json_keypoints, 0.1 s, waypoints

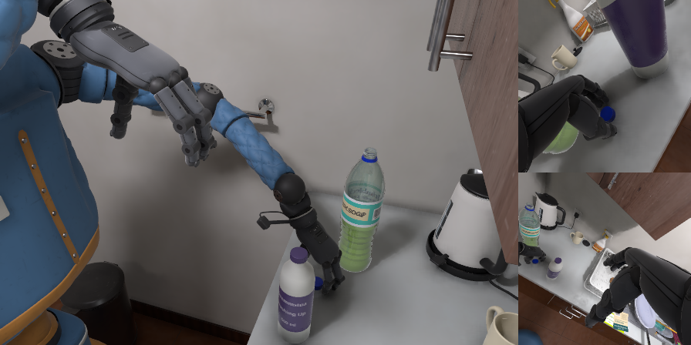R 432 -9 499, 0 0 -100, 100 0 0, 96, tips 17 -13 122, 29 106 124, 6 107 125, -18 107 121. L 598 279 20, 0 0 -100, -90 43 1, 46, tips 16 -15 124, 26 -78 125, 6 -78 125, -13 -40 66. Camera 683 -384 717, -27 81 -53, 95 32 0
{"right": {"points": [432.0, -9.2, 618.6, 373.8, -9.4, 498.7, 489.8, -9.4, 498.5], "thumb": [16.8, -12.7, 121.9], "index": [29.1, 105.9, 123.5], "middle": [5.6, 107.0, 124.6], "ring": [-18.0, 106.8, 121.1]}, "left": {"points": [598.6, 278.9, 139.6, 568.2, 293.6, 19.8, 628.1, 265.4, 19.4], "thumb": [16.4, -15.4, 123.8], "index": [26.4, -78.1, 125.1], "middle": [5.6, -78.1, 124.6], "ring": [-13.1, -40.2, 66.4]}}

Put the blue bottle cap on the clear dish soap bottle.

{"right": {"points": [432.0, -9.2, 618.6, 373.9, -9.3, 498.6, 489.9, -9.3, 498.5]}, "left": {"points": [598.5, 280.4, 132.3, 567.6, 293.7, 12.4, 628.0, 266.0, 12.2], "thumb": [16.3, -15.2, 124.0], "index": [26.2, -78.4, 125.1], "middle": [5.6, -78.3, 124.7], "ring": [-13.1, -40.2, 66.5]}}
